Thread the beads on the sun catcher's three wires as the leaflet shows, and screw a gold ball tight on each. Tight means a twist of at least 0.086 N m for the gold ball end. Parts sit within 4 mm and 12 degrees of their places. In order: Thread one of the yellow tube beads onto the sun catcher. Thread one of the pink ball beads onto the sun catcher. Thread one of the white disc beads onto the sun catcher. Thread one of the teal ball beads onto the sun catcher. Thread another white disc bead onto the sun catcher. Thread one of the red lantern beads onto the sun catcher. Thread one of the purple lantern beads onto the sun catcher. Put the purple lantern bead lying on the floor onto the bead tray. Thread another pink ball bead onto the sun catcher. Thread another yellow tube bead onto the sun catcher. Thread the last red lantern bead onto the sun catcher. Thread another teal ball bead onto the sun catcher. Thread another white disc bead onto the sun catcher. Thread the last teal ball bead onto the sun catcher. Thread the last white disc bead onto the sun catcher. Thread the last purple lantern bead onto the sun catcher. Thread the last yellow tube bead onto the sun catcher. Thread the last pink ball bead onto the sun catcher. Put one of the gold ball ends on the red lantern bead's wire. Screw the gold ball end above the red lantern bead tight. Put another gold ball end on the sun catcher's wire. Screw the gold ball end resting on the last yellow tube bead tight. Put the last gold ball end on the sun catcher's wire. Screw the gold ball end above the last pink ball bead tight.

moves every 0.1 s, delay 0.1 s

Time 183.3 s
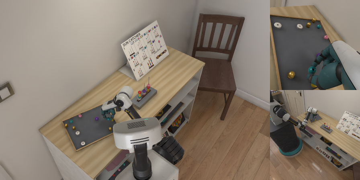C546 R464794480498599487402500520006t515532624i516562626m506544566r490541558l479541553e530794434

R538481539
R537481538
R536482537
R537482538m500501500r500502499l500501499
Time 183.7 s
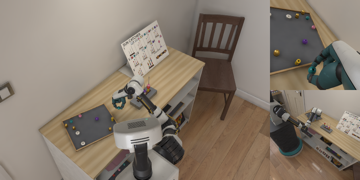C546 R479788495498599486402500520006t515532624i516562626m507544563r490542556l478541551e549781446

R537482538500500500500
R537482538
R537482537
R537482537
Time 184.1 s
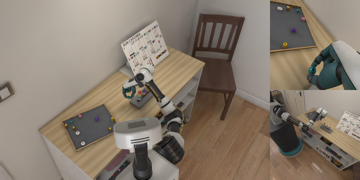C546 R495781511497599486402500520007t515532624i516562626m507545563r490543556l478542551e557769453

R537482537
R535483536
R532485533
R527487527
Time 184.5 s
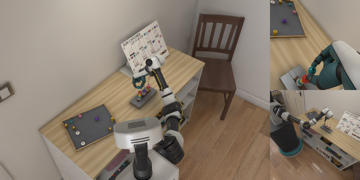C546 R510775526497599486402500520007t515532624i516562626m507545563r490543555l478542551e554758459

R521490520
R516493514
R508496506
hold
